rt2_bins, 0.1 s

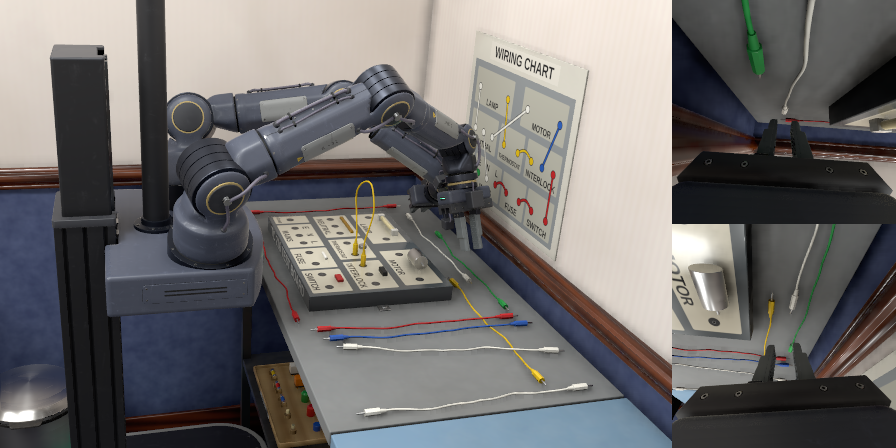R 625 -105 102, 10 -39 -92, 97 25 0, 24. L 646 248 52, 0 79 -62, -100 0 0, 19. Base. Camera -104 -1508 750, 27 89 -37, 96 -27 6

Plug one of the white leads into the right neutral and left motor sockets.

0 128 128 128 128 128 128 199 128 128 128 129 128 127 212 128 128 128
